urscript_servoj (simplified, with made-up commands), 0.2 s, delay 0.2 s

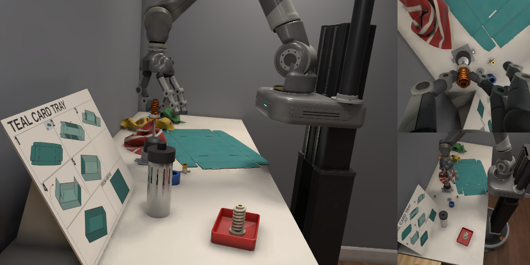R joints 35 25 41 118 -37 54 -142, 519 5 199, -1 0 -100, -85 53 1, 23, tips 0 -25 175, 30 95 176, 0 21 178, -30 108 170. Torso joints 878. Camera 456 1182 405, -8 -97 -24, -100 6 8
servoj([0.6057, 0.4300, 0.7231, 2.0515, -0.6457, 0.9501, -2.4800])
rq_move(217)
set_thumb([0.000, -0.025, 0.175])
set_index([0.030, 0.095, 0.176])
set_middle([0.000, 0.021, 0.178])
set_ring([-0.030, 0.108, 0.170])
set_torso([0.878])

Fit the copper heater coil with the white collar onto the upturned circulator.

servoj([0.5477, 0.5221, 0.6569, 2.0749, -0.7069, 0.8320, -2.3703])
rq_move(242)
set_thumb([0.000, -0.014, 0.172])
set_middle([0.000, 0.004, 0.172])
